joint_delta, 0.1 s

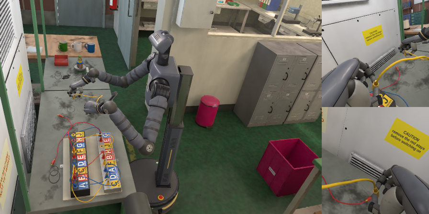R joints 38 15 -33 99 26 -71 27, 623 -42 173, 16 27 -95, 94 25 23, 2, tips 18 34 107, 18 58 108, 7 45 63, -10 43 56, -22 41 51. L joints 12 42 15 126 76 -80 15, 464 250 282, 11 -50 -86, -91 29 -29, 2, tips 18 -34 107, 19 -57 109, 6 -45 63, -10 -43 56, -22 -42 51. Torso joints 781. Base. Camera 300 1572 1237, -15 -82 -55, -99 9 14

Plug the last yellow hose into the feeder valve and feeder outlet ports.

R499475502477543521503498t501511494i502489493m500500500r500499500l501500500 L421478547453591493399498t503476483i505523481m500500500r500500500l500500500 B500500500
